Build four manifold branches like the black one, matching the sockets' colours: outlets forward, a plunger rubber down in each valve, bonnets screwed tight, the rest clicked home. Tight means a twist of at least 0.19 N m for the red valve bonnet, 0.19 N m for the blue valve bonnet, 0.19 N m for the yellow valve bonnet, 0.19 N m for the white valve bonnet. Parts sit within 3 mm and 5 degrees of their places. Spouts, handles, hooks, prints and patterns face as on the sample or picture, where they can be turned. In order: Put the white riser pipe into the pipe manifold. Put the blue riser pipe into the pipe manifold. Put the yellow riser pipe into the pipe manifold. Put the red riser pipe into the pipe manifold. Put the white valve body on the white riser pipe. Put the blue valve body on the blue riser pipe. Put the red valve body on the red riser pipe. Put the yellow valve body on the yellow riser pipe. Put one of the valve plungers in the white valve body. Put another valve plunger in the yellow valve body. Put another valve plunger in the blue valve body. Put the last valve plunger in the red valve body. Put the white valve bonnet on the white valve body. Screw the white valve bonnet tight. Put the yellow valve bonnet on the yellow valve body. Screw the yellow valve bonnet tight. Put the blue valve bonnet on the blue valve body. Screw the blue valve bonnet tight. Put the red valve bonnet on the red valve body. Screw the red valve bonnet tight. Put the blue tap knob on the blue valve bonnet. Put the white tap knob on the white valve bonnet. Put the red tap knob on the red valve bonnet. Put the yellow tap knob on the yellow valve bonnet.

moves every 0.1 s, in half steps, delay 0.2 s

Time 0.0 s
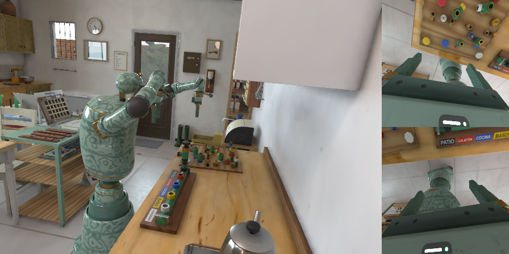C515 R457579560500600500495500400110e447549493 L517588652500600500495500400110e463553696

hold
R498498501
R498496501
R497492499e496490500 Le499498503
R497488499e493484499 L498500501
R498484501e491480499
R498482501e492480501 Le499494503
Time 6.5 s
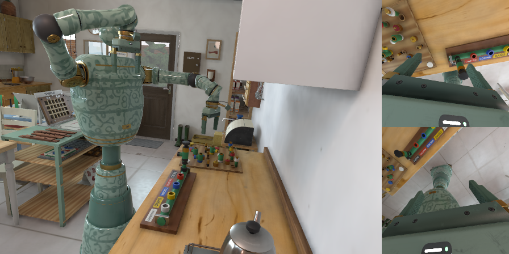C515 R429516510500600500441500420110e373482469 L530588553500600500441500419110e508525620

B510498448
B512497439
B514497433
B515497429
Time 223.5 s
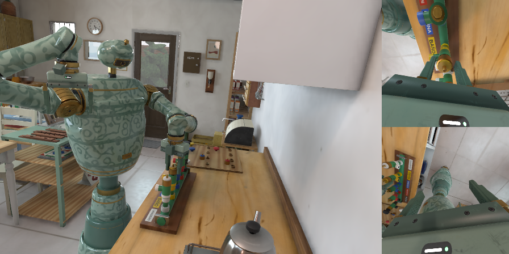C515 R402549441500600500409500458110e342528420 L489613477500600501587500450046e502576546

L500498500500412500500
L498498501500396500500
L498498501500394500500
L500498500499392498500
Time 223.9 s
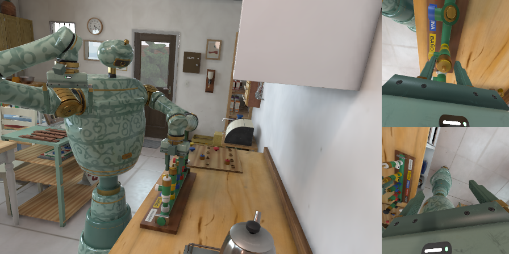C515 R402549441500600500409500458110e342528420 L489613477500600501600500492046e504571546

L500500500500392500500e508476503
L499500503500392500500
L499498503500392500500
L500498500500392500500
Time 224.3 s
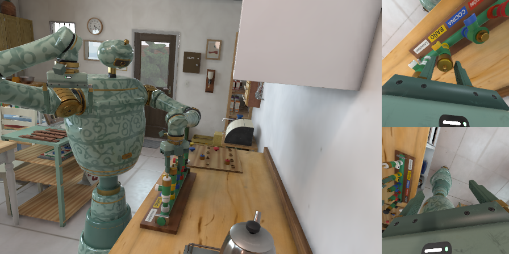C515 R402549441500600500409500458110e342528420 L489613477500600501574499568046e506565547

L500498500500392500500
L498498501500392500500
L498498501500392500500
L501498502500392500500e503478501
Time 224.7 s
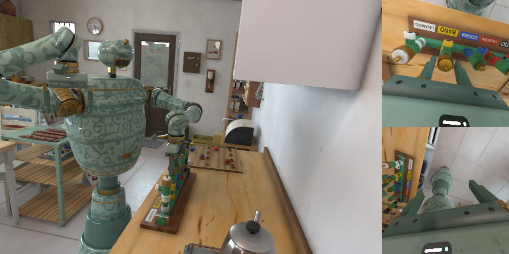C515 R402549441500600500409500458110e342528420 L489613477500600501500499600046e507558547

L501498502500392500500
L498500501500392500500
L498498501500394500500
L500498500500392500500
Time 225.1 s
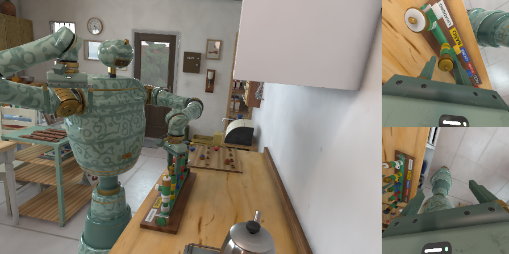C515 R402549441500600500409500458110e342528420 L489613477500600500426500567046e508552547

L500500500500392500500
L500500500500392500500
L498498501500392500500
L498498501500392500500
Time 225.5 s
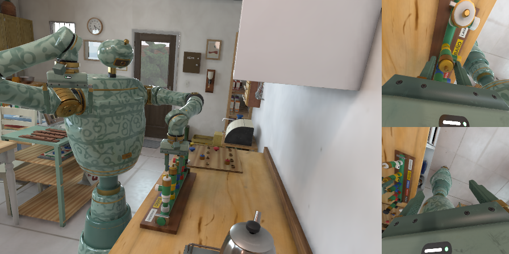C515 R402549441500600500409500458110e342528420 L489613477500600500400500491046e507545546

L498498501500394500500
L500498500498394501500
L501498502498392501500
L499498503500392500500
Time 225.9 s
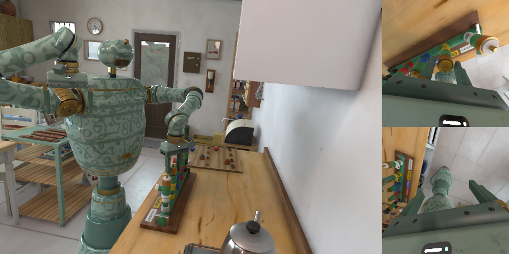C515 R402549441500600500409500458110e342528420 L489613477500600500439500421046e505537545

L498500501500392500500
L500500500500392500500
L500498500500400500500
L500498500500438500500
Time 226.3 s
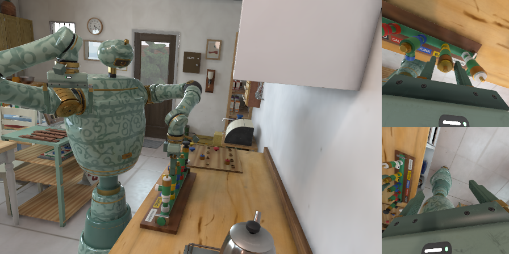C515 R402549441500600500409500458110e342528420 L489613477500600500517500401046e502530543

L500498500500480500500
hold
L499500503500502500460
L499500503500502500460
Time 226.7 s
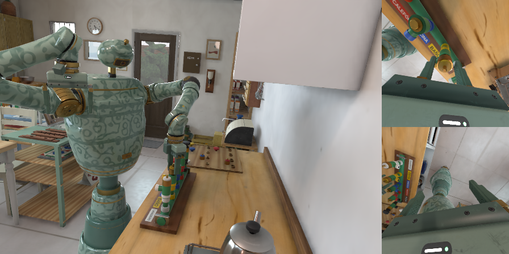C515 R402549441500600500409500458110e342528420 L489612477500600500553500415046e500528542

L498500501500500500460
L500498500500500500490
L500498500500508500490
L500498500500546500490
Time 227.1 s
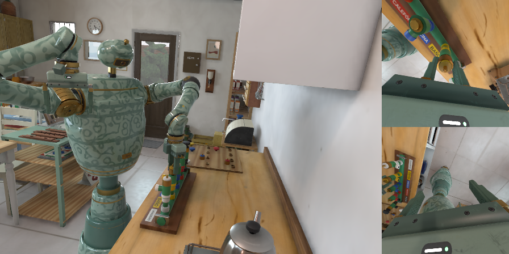C515 R402549441500600500409500458110e342528420 L489612477500600500553500415036e501528542

L500500500500586500500
L500500500500604500500
L500500500500608500500
L500500500500608500500
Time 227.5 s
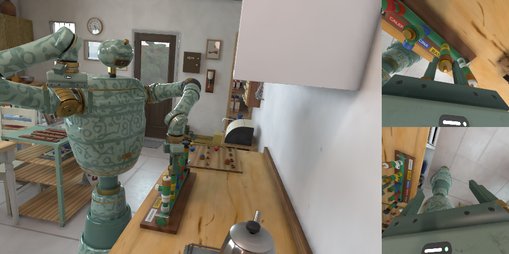C515 R402549441500600500409500458110e342528420 L489613477500600500511500401036e503533544

L500500500500608500500
L501500502500608500500
L501500502500608500500
L501500502500608500500
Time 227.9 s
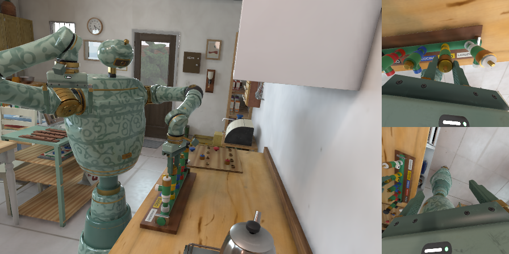C515 R402549441500600500409500458110e342528420 L489613477500600500434500425036e506541546

L501500502500608500500
L501500502500608500500
L501500502500608500500
L501500502500608500500
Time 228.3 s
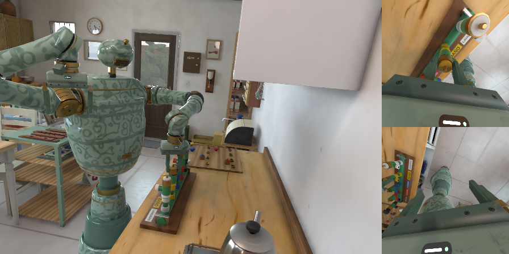C515 R402549441500600500409500458110e342528420 L488613477500600500400500498036e507548547

L503500501500608500500
L503500503500608500500
L503500503500608500500
L503500501500608500500
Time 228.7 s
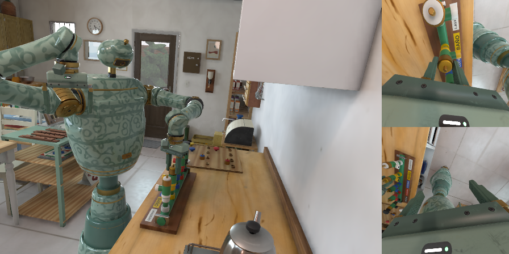C515 R402549441500600500409500458110e342528420 L488613477500600500431499572036e507555547

L503500501500608500500
L504500500500608500500
L504500500500608500500
L504500500500608500500
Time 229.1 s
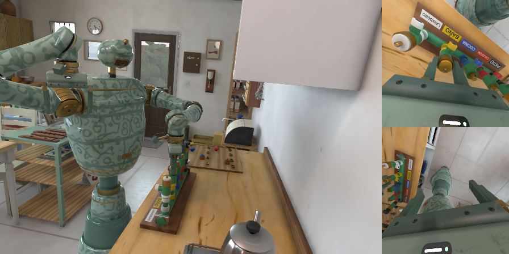C515 R402549441500600500409500458110e342528420 L488613477500600501506499600036e507561547

L504500500500608500500
L504500500500608500500
L504500500500608500500
L504500498500608500500
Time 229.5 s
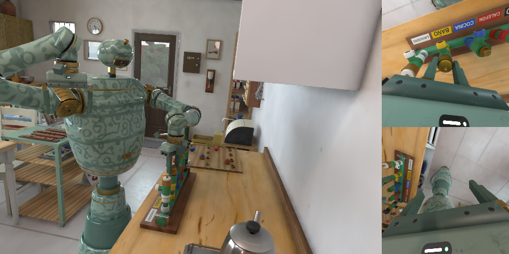C515 R402549441500600500409500458110e342528420 L488613477500600501578500563036e505567547

L504500498500608500500
L504500498500608500500
L504500498500600500500
L504500498500562500500
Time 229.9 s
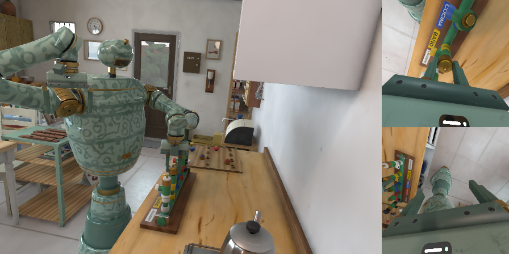C515 R402549441500600500409500458110e342528420 L488613477500600501599500485036e503573546

L502500499500522500500
hold
hold
L502500499500498500510
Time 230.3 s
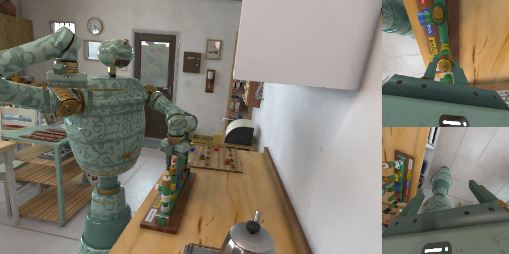C515 R402549441500600500409500458110e342528420 L488613477500600500586500449036e502575546

hold
hold
hold
L498498501500492500500
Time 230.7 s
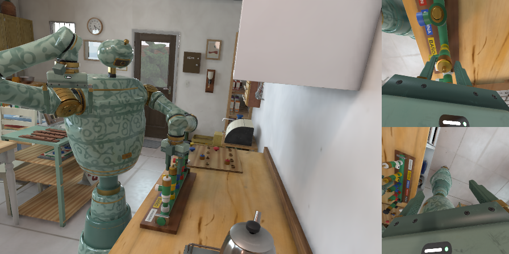C515 R402549441500600500409500458110e342528420 L489613477500600500586500450046e502575546

L498498501500454500500e503496501
L498500501500414500500
L498500501500396500500
L500498500500392500500
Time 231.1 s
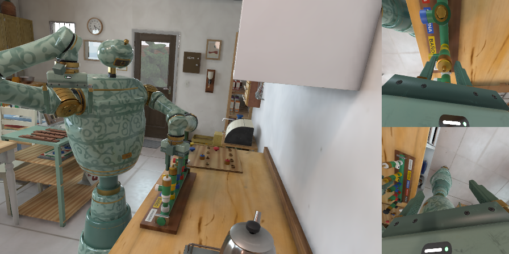C515 R402549441500600500409500458110e342528420 L489613477500600500596500472046e503573546

L501498502500392500500
L501498502500392500500
L498498501500392500500e507476501
L498500501500392500500
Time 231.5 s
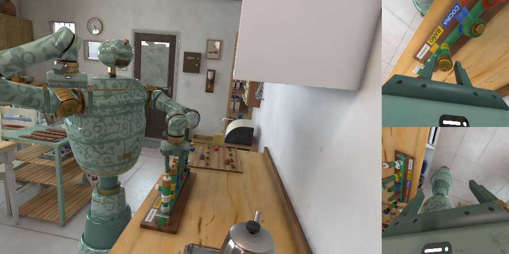C515 R402549441500600500409500458110e342528420 L489613477500600501586500551046e506566547

L498500501500392500500
L500498500500394500500
L500498500500392500500
L501498502500392500500
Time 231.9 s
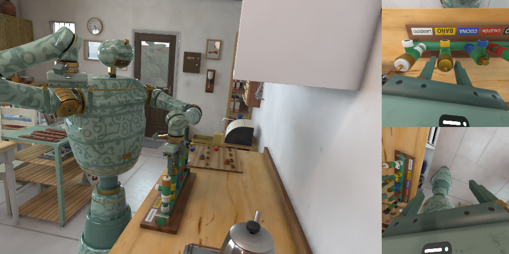C515 R402549441500600500409500458110e342528420 L489613477500600500520500598046e507560547

L501498502500392500500
L498498501500392500500
L498498501500392500500
L498498501500392500500
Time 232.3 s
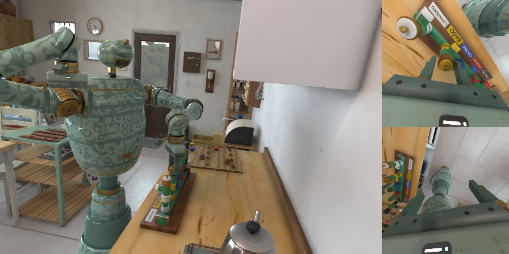C515 R402549441500600500409500458110e342528420 L489613477500600500441500581046e508553547

L500498500500392500500
L500500500501394502500
L498500501501392502500
L498498501500392500500
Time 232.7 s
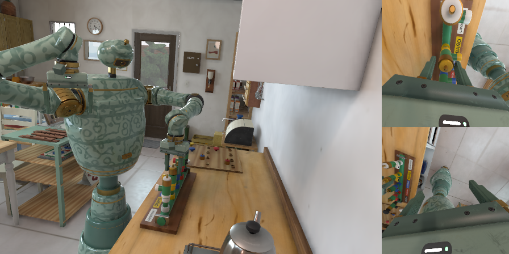C515 R402549441500600500409500458110e342528420 L489613477500600500401500512046e507546546

L498498501500392500500
L500498500500392500500
L501498502500392500500
L501498502500392500500
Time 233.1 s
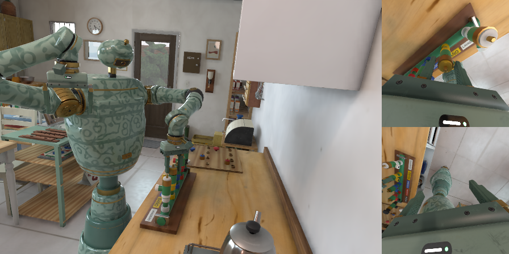C515 R402549441500600500409500458110e342528420 L489613477500600500424500435046e506539545

L498498501500392500500
L498498501500392500500
L500500500500394500500
L500500500500400500500
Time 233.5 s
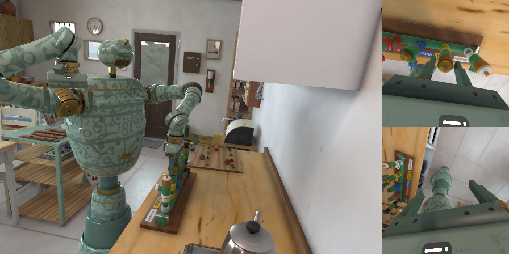C515 R402549441500600500409500458110e342528420 L489613477500600500497500400046e503531543

L500498500500438500500
L498498501500480500500
hold
L501500502500500500494
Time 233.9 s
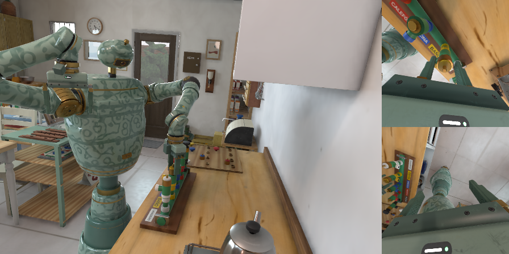C515 R402549441500600500409500458110e342528420 L489613477500600500552500415046e500527542

hold
L500498500500502500494
L498498501
L500498500500500500494
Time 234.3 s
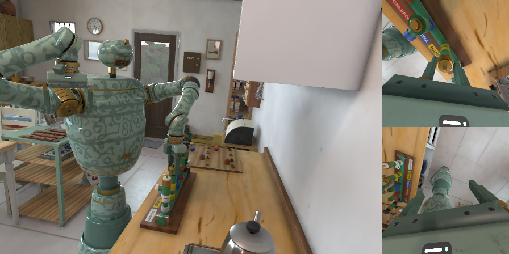C515 R402549441500600500409500458110e342528420 L489613477500600500553500415036e500527542

hold
L500498500500508500500
L500498500500546500500
L500498500500586500500
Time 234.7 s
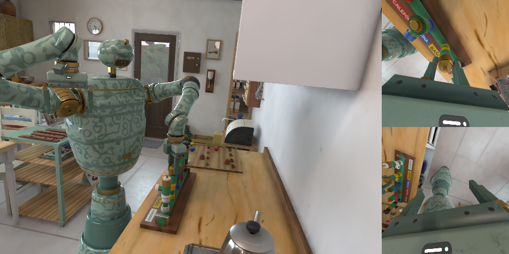C515 R402549441500600500409500458110e342528420 L489613477500600500552500414036e500528542

L500498500500604500500
L500498500500608500500
L500498500500608500500
L500498500500608500500
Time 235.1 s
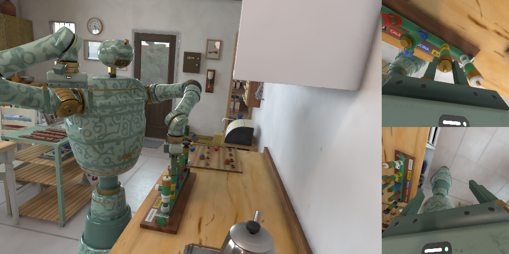C515 R402549441500600500409500458110e342528420 L489613477500600500490500400036e504535544

L499498503500608500500
L501498502500608500500
L501498502500608500500
L501500502500608500500
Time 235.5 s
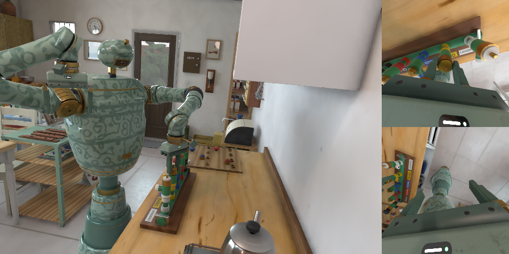C515 R402549441500600500409500458110e342528420 L489613477500600500420500440036e507543546

L501500502500608500500
L501500502500608500500
L501500502500608500500
L503500503500608500500
